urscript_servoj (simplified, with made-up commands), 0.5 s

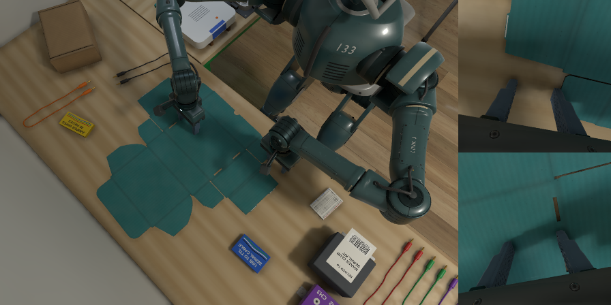R joints 92 45 -97 106 -96 81 -118, 468 -184 796, 11 0 -99, -2 -100 0, 60. L joints 92 35 -97 120 -92 87 -96, 361 105 794, 0 4 -100, -1 -100 -4, 48. Torso joints 250. Base. Camera 683 259 1725, -24 -28 -93, -73 69 -2
right: servoj([1.6104, 0.7891, -1.6967, 1.8473, -1.6669, 1.4160, -2.0574])
right: rq_move(115)
left: servoj([1.6007, 0.6088, -1.6865, 2.0880, -1.5998, 1.5183, -1.6746])
left: rq_move(143)
set_torso([0.250])
set_base([0.000, 0.000, 0.0000])

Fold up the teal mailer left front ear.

right: servoj([1.5882, 0.7898, -1.7077, 1.8391, -1.6794, 1.3884, -2.0631])
right: rq_move(116)
left: servoj([1.6498, 0.5649, -1.6291, 2.0594, -1.5178, 1.5593, -1.6639])
left: rq_move(139)
set_torso([0.249])
